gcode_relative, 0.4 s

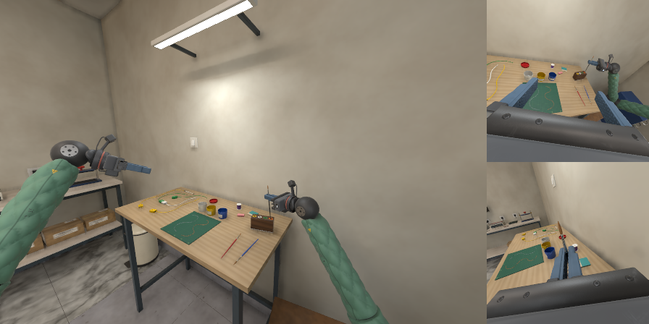R 821 -380 178, 94 32 -11, 33 -94 6, 4. L 857 139 344, 25 -90 -36, -94 -31 13, 110. Camera 150 -30 493, 93 -31 -19, -32 -95 0

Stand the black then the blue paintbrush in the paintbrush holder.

T1 G91 G1 X27.7 Y39.7 Z25.9 A4.2 B-3.7 C-0.3 S0.0
T2 G91 G1 X0.4 Y0.0 Z-0.3
